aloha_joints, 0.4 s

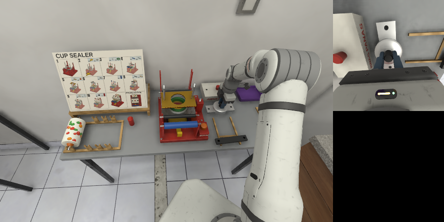R joints -26 50 85 0 44 73, 619 267 49, 0 0 -100, -74 -67 0, 23. Torso joints 463. Base. Head 36 53. Camera -16 194 735, 48 35 -80, 59 -81 0
[-0.445, 0.877, 1.486, 0.000, 0.775, 1.278, 0.21, 0.463, 0.000, 0.000, 0.000, 0.633, 0.933]

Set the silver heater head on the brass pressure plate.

[-0.460, 0.744, 1.496, -0.009, 0.898, 1.300, 0.09, 0.463, 0.000, 0.000, 0.000, 0.633, 0.933]
